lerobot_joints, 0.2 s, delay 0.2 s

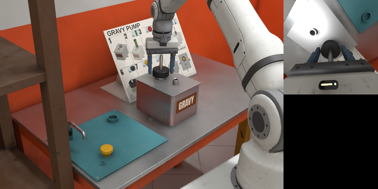R joints 21 54 70 0 56 12, 691 -245 921, 1 0 -100, 55 83 0, 69. Torso joints 548. Base. Camera -231 582 1480, 69 -55 -47, -62 -78 1
{"j1.pos": 21.3, "j2.pos": 54.3, "j3.pos": 69.7, "j4.pos": 0.1, "j5.pos": 55.6, "j6.pos": 12.2, "grip.pos": 63, "t1.pos": 547.7, "forward.pos": 0.0, "left.pos": 0.0, "turn_left.pos": 0.0}

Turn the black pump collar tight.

{"j1.pos": 21.2, "j2.pos": 54.5, "j3.pos": 69.3, "j4.pos": -0.2, "j5.pos": 56.0, "j6.pos": -36.1, "grip.pos": 63, "t1.pos": 547.7, "forward.pos": 0.0, "left.pos": 0.0, "turn_left.pos": 0.0}
